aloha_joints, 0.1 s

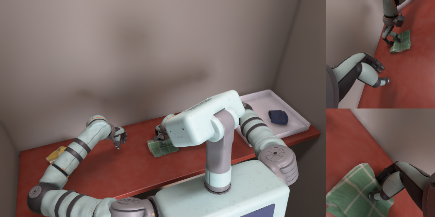R joints 87 37 -81 92 68 -82 105, 580 -25 12, 0 1 -100, 100 6 0, 29, tips 13 6 104, 18 48 105, 3 46 105. L joints 61 63 -39 110 97 -78 31, 532 172 107, 0 0 -100, -70 71 0, 22, tips 13 -22 104, 18 -57 105, 4 -57 105. Torso joints 191. Base. Camera -274 274 947, 73 -27 -63, -35 -94 -1
[1.067, 1.104, -0.683, 1.919, 1.695, -1.365, 0.548, 0.28, 0.013, -0.022, 0.104, 0.018, -0.057, 0.105, 0.004, -0.057, 0.105, 1.520, 0.638, -1.414, 1.613, 1.188, -1.430, 1.840, 0.36, 0.013, 0.006, 0.104, 0.018, 0.048, 0.105, 0.003, 0.046, 0.105, 0.191, 0.000, 0.000, 0.000]

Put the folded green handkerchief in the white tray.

[1.069, 1.103, -0.683, 1.916, 1.697, -1.366, 0.547, 0.28, 0.013, -0.021, 0.104, 0.018, -0.057, 0.105, 0.004, -0.058, 0.105, 1.512, 0.634, -1.419, 1.610, 1.176, -1.425, 1.843, 0.29, 0.013, 0.007, 0.104, 0.018, 0.045, 0.105, 0.003, 0.042, 0.105, 0.191, 0.000, 0.000, 0.000]
